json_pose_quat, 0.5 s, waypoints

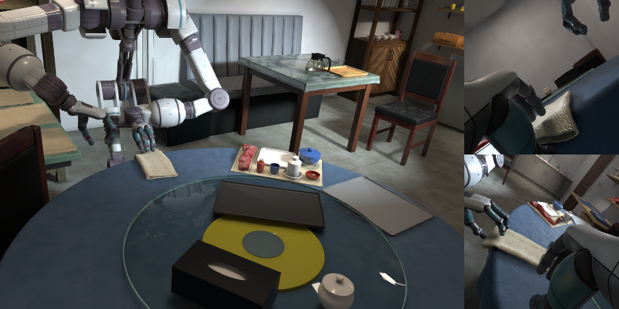R 629 -306 150, 3 14 -99, 20 97 15, 36, tips 21 30 153, 30 86 154, 6 86 154. L 499 -79 8, 72 2 -70, -70 -3 -72, 55, tips 21 -20 153, 30 -95 154, 6 -96 154. Base. Camera 2048 -608 794, -76 48 -43, 49 86 9
{"right": {"position": [0.629, -0.306, 0.150], "rotation": [0.006, 0.102, 0.992, 0.073], "gripper": 0.036, "thumb": [0.021, 0.030, 0.153], "index": [0.030, 0.086, 0.154], "middle": [0.006, 0.086, 0.154]}, "left": {"position": [0.499, -0.079, 0.008], "rotation": [0.280, -0.663, 0.640, -0.272], "gripper": 0.055, "thumb": [0.021, -0.020, 0.153], "index": [0.030, -0.095, 0.154], "middle": [0.006, -0.096, 0.154]}, "base": [0.000, 0.000, 0.000]}

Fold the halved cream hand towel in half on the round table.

{"left": {"position": [0.529, -0.077, 0.004], "gripper": 0.068, "thumb": [0.021, -0.015, 0.153], "index": [0.030, -0.102, 0.154], "middle": [0.006, -0.102, 0.154]}}
